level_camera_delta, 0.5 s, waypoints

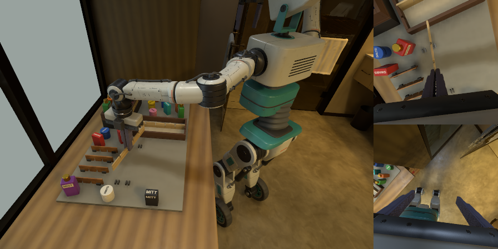R 351 222 1226, 0 100 0, 84 0 55, 128. L -202 579 585, -1 100 0, 96 1 -29, 3. Base. Camera 664, 4 61 79, 100 -6 0

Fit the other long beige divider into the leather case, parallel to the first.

R500500500 L548451595503578498497 B500500500
